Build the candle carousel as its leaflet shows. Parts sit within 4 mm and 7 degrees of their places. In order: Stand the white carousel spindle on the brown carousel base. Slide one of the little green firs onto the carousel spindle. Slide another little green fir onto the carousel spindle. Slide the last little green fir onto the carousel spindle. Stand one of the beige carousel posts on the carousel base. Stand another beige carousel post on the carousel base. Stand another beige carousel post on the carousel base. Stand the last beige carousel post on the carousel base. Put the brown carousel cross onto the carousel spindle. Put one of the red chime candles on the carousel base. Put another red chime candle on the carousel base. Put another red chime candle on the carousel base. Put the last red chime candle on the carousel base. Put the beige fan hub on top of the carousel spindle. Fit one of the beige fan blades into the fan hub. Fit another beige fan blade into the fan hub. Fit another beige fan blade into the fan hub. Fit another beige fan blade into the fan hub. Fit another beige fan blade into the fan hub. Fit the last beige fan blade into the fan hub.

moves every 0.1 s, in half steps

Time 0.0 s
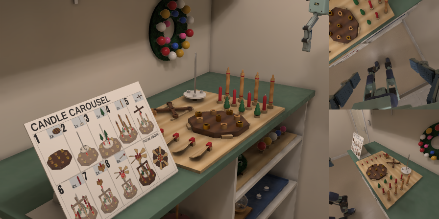C521 R632584618500600501580500560138e647494533

hold
B503498503
B512493511
B524486521
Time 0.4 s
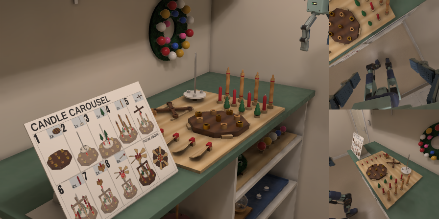C521 R630584619500600501579499561138e647494535

B535479531
B543474538
B549471544
B552470546
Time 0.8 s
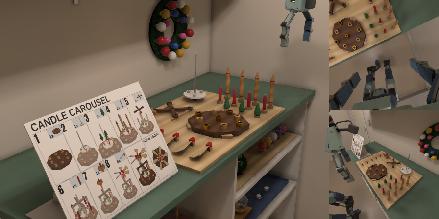C521 R613584639500600501570499571138e642494554

B553470547
B550472544
B544475540
B536479533
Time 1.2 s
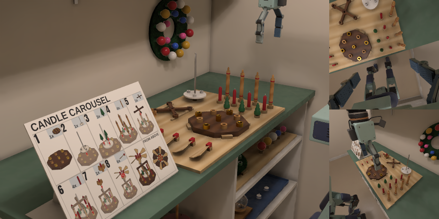C521 R594584656500600501561499580138e633494577

B525485523
B513492512
hold
hold
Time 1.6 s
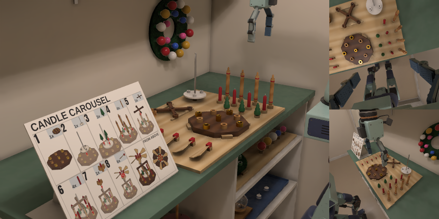C521 R589584659500600501558500581138e629494584

hold
hold
hold
hold
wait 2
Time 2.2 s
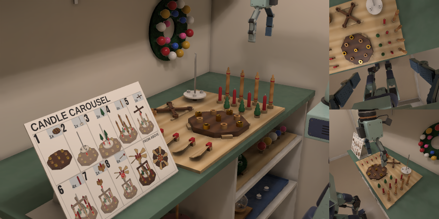C521 R589584659500600501558500581138e630494583

R497502503
R497504505502500499500
R494506508503500497500e492502507
R491508511e491502511
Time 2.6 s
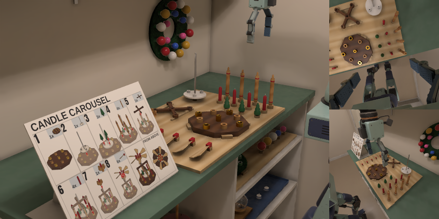C521 R588585660501600502558498581138e628494584

R491510514502500496500e488504513
R488514513e486504517
R486516515502500499500e487504519
R486518517502500499500e487506522
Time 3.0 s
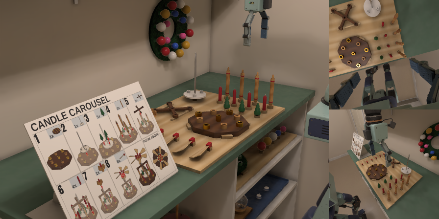C521 R585588664503600503558496581138e625495588

R485522516e490506525
R485522516500500500500e494506527
R486520515498500501500e495506528
R486520515e498506528
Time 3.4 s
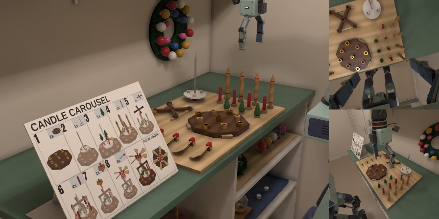C521 R582593667504600502558496581138e623496594

R486520515497500503500e501506528
R488516513498500504500e504506526
R489512509498500504500e507504520
R492510507498500504500e505504517
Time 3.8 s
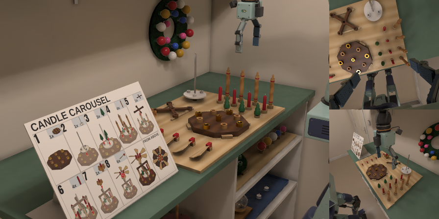C521 R580596670501600500558499581138e624498600

R492508507e505504512
R494504505e504502507
hold
hold
hold
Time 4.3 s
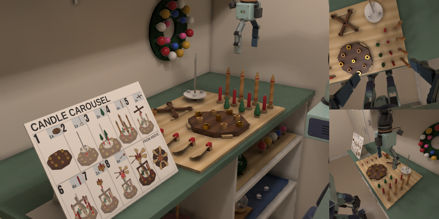C521 R579597671501600500558500581138e624498602

R485514510498500501460
R467528523498500501460
R449546539500500500460
R434556549503500500460
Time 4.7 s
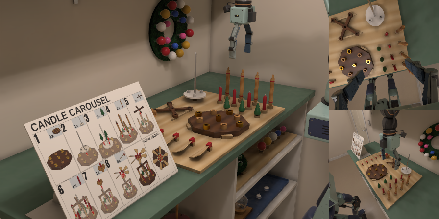C521 R572603676500600499558500581112e619502609

R428562555501500502460
R425564557501500502460
R425566557501500502460
R424564556501500502465
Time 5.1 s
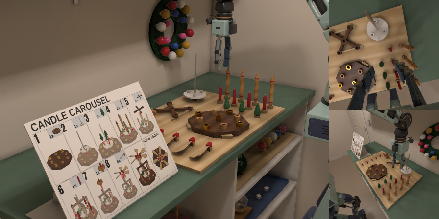C521 R558615686500600500558500581061e605515623

R430560553
R436554548
R454540535
R472524522
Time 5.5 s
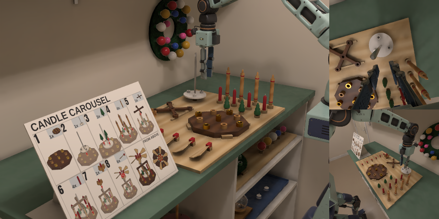C521 R543629698500600499558500581034e595532633

R488510511
R495502504
hold
hold
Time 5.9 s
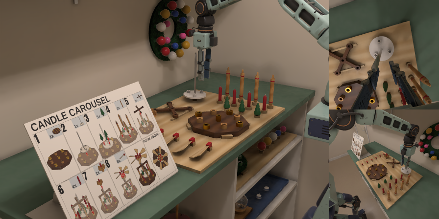C521 R541630699500600500558500581034e594534634

R481500514501500502500
R461502529
R457506533
R463504527500500500466
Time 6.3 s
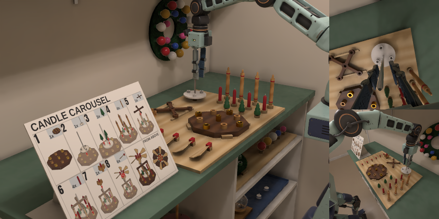C521 R534630704499600500558500581034e590543638

R481500514
R493500504
hold
hold
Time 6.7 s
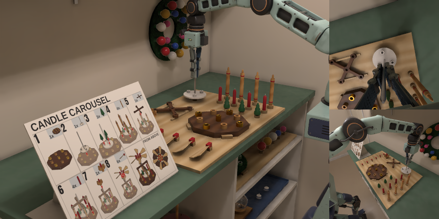C521 R532630706499600500558500581007e588548639

hold
hold
hold
R500498500
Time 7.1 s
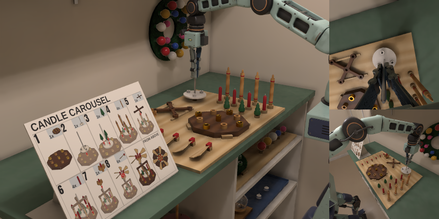C521 R532630706499600501558500581006e588548639

R500480500
R501460502
R502450499
R503454492
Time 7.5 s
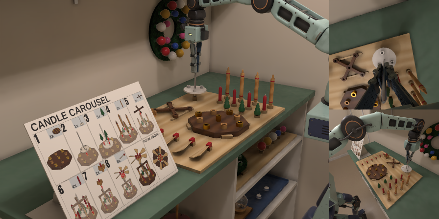C521 R532623706499600501558500581006e589546638

R506476476
R510500457
R516510433
R523508414
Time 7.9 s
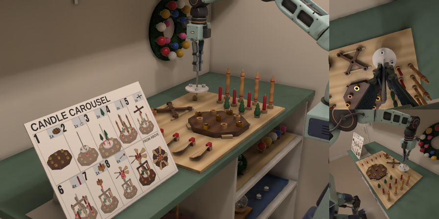C521 R534622697499600501558500581006e592533632

R525494395
R527480386
R528476380
R529478379
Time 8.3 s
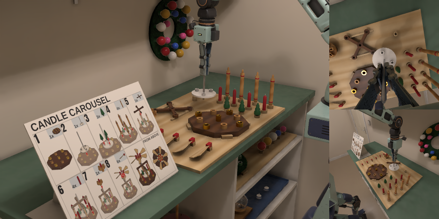C521 R540618673498600502558500581006e600514616

R529478381
R529476381497500497500
R529476384
R526482390
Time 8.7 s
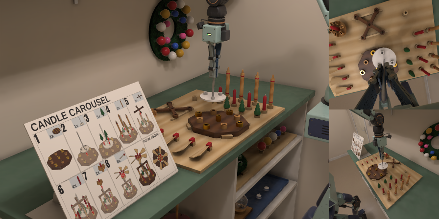C521 R546613647498600502558500581006e610502600

R520496413
R514510437
R508524467
R502530487
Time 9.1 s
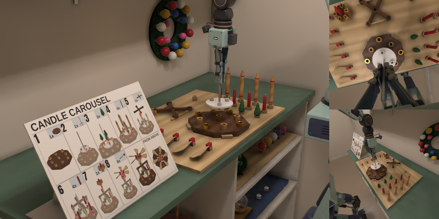C521 R549615632499600501558500581006e614499594

R500520497
R500506500
hold
hold
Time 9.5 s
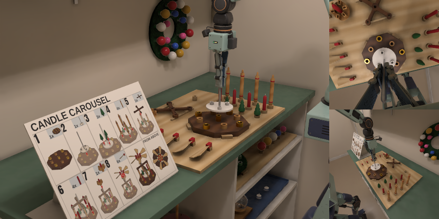C521 R549618632499600500558500581006e613499594

R500504503501500502500
R498510501500500503500
R498514501
R498518501
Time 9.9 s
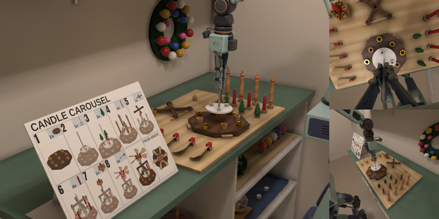C521 R549620632498600500558501581006e612500595

R500522500
R500526500
R499520498
R499510496
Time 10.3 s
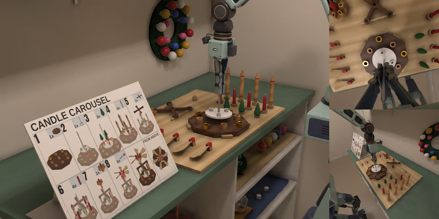C521 R549625632498600500558501581006e610501596

hold
R499500498
hold
hold
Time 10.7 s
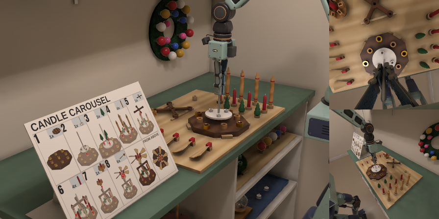C521 R549625632498600501558500581006e610501596

R500500500498500501521
hold
hold
hold
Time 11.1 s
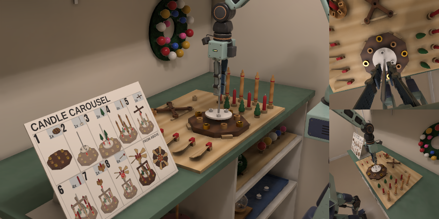C521 R549625632498600500558501581025e610501596

hold
hold
R503500497
R518500487
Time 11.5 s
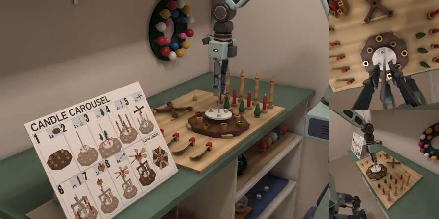C521 R549625631498600500558501581027e610501596

R533500477500500500512
R544500475500496497500
R549500483499490496500
R544502514495482491500
